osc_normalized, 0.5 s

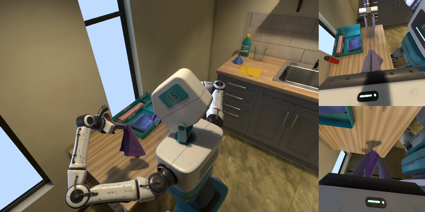R 408 -143 252, 3 72 -69, -100 0 -3, 42. L 410 108 392, 1 -72 -69, -100 -1 0, 3. Base. Camera -289 524 1132, 55 -56 -62, -75 -66 -7

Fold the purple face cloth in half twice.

[-0.009, -0.038, -0.271, 0.411, 0.055, 0.020, 0.39, 0.004, 0.008, 0.036, 0.033, -0.002, -0.006, 1.00, 0.000, 0.000, 0.000]
